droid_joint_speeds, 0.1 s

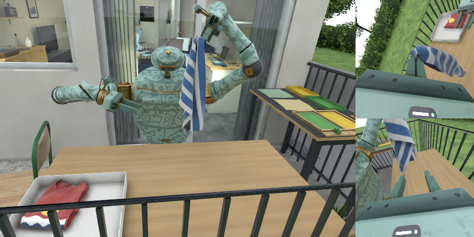R joints 113 70 -75 118 -47 57 -66, 468 -134 1100, 8 95 -31, 100 -6 6, 50. L joints 149 33 -46 97 139 -133 33, 423 136 1376, 80 -39 -46, -56 -22 -80, 3. Torso joints 175. Base. Camera 1314 -21 1461, -90 7 -43, 6 100 4

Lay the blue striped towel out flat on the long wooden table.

[0.00, 0.03, 0.01, 0.02, 0.01, 0.01, -0.01, 0.54, 0.03, -0.02, -0.01, 0.00, 0.01, 0.00, 0.02, 1.00, 0.000, -0.026, 0.168, 0.00]
